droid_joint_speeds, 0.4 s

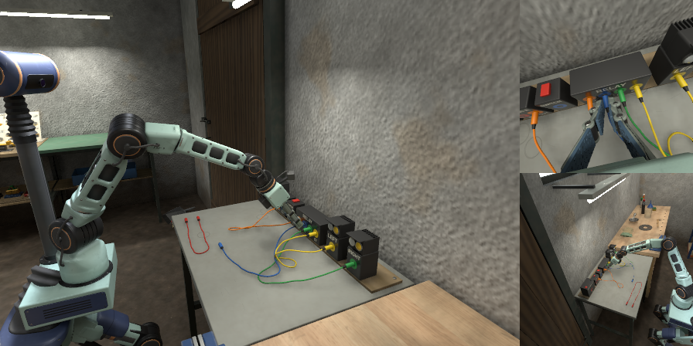R joints 40 34 40 91 -28 29 7, 705 -96 65, 58 2 -81, 4 -100 0, 11. Torso joints 205. Base. Camera 250 -970 559, 33 89 -30, 93 -36 -3

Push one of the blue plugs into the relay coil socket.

[-0.04, 0.09, 0.03, -0.13, -0.10, 0.07, 0.06, 1.00, 0.001, -0.001, 0.000, -0.001]
